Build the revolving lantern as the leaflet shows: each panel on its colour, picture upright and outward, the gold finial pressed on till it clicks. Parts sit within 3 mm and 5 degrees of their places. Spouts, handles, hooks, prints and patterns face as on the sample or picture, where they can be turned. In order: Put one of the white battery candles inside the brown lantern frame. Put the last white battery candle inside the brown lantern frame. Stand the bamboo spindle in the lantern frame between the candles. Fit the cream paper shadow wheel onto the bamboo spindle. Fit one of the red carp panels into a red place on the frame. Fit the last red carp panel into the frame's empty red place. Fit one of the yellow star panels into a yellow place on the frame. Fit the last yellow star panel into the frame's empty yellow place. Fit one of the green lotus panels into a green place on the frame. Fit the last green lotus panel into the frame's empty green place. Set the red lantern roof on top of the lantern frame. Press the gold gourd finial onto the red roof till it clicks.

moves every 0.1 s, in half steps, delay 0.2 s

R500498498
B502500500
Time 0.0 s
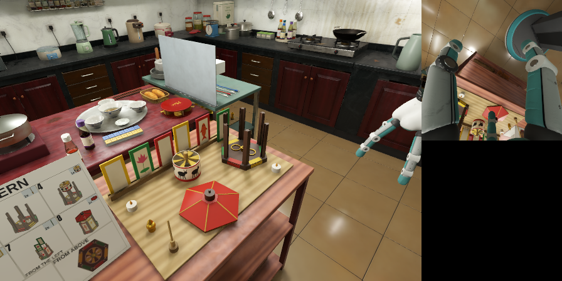C534 R612590362500600500407500462158t500410647i585472647m553573647r447573647l415472647e600451296

B508500500
B517499500
B526498500
B534498500
B539498500
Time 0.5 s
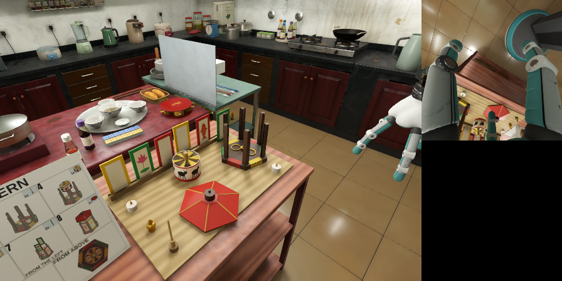C534 R610590367500600500407500462158t500410647i585472647m553573647r447573647l415472647e598451302

B544498500
B547497500
B549497500
B549497500
B549498500
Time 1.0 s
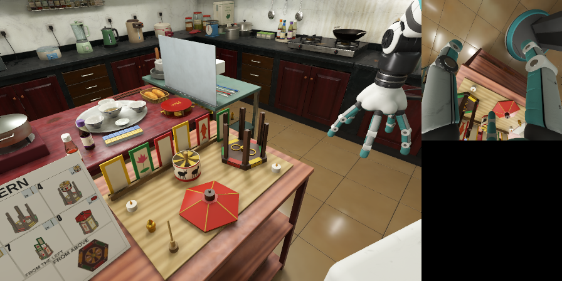C534 R602590391500600500407500462158t500410647i585472647m553573647r447573647l415472647e590451325

B546498499
B542498499
B536498500
B530498500
R502498496 B522499500
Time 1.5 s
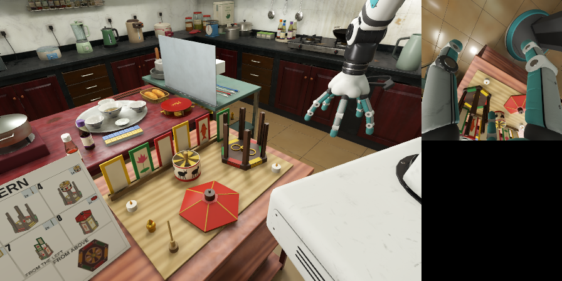C534 R595590414500600500407500463158t500410647i585472647m553573647r447573647l415472647e582451347

B514499500
hold
hold
hold
R488516500t500503500i497501500m498497500r502497500l503501500 B501500500
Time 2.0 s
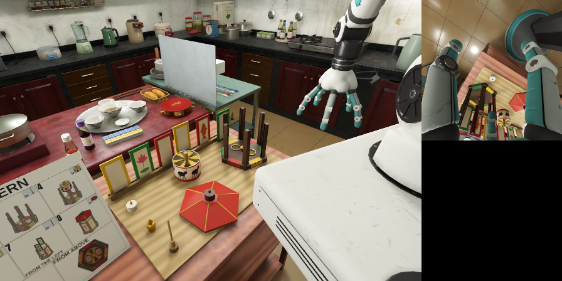C534 R593590420500600500407500463158t500410647i585472647m553573647r447573647l415472647e580451353

R474538505498500500500t500507500i493502500m496494500r504494500l507502500
R460562509t500510500i491503500m494492500r506492500l509503500
R450580509498500500500t500511500i490503500m494492500r506492500l510503500
R438594507498500500500t500509500i490503500m494492500r506492500l510503500
R432600507498500500500t500507500i490504500m494491500r506491500l510504500
